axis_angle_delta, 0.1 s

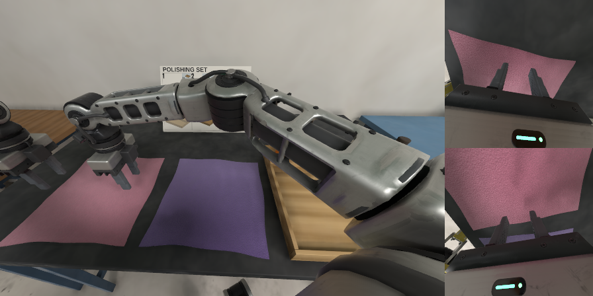R 484 93 61, 0 0 -100, 91 -42 0, 44. L 580 303 60, 0 0 -100, 91 -42 0, 44. Base. Head -24 39. Camera 118 -35 401, 71 -32 -63, -41 -91 0

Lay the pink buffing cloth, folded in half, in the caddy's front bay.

right position: -0.3 -0.1 -2.9; rotation: -0.17 0.08 0.98 0.2
left position: -0.2 0.1 -2.9; rotation: 0.04 0.50 0.86 0.2
base: 0.0 0.0 0.0
head: 0.1 0.0
